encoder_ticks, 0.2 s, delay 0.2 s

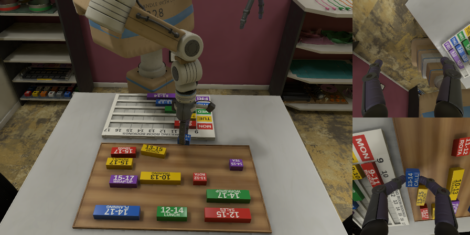R joints 106 27 -128 94 -58 9 -143, 419 -265 68, 1 -1 -100, 49 -87 1, 24, tips 0 -18 146, 0 23 147. L joints 139 33 -114 117 -75 36 -99, 339 241 292, 0 0 -100, 0 -100 0, 126, tips 0 75 146, 0 -74 147. Torso joints 463. Base. Camera 820 -766 661, -51 59 -63, 75 66 0
3250,2353,589,3122,1391,2153,419,24,0,-18,146,0,23,147,3632,2419,750,3381,1193,2460,920,126,0,75,146,0,-74,147,463,0,0,2048

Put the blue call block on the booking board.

3222,2346,681,3273,1299,2076,982,9,0,-1,138,0,-4,136,3629,2419,749,3382,1195,2456,921,126,0,75,146,0,-74,147,465,0,0,2048
